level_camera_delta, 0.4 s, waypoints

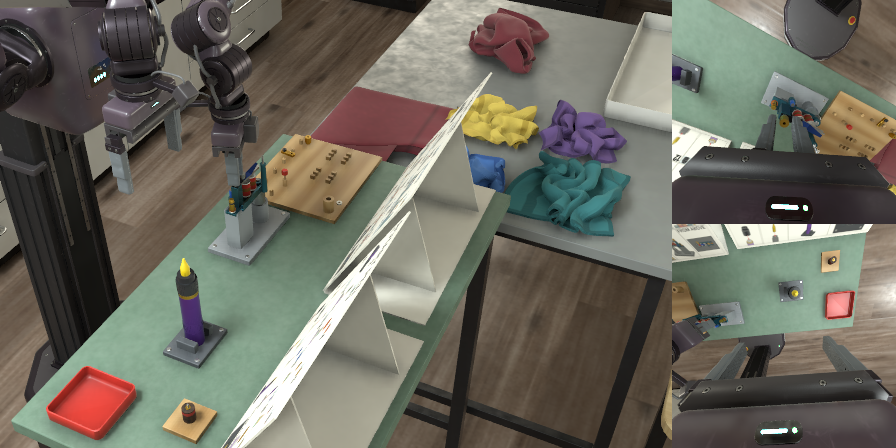R -269 720 1018, 0 100 0, -44 0 -90, 110. L -175 882 1216, 0 100 0, 8 0 100, 22. Base. Camera 1047, 0 63 77, 100 0 0

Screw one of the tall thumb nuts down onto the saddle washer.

R500500500 L500500500500404499500 B500500500
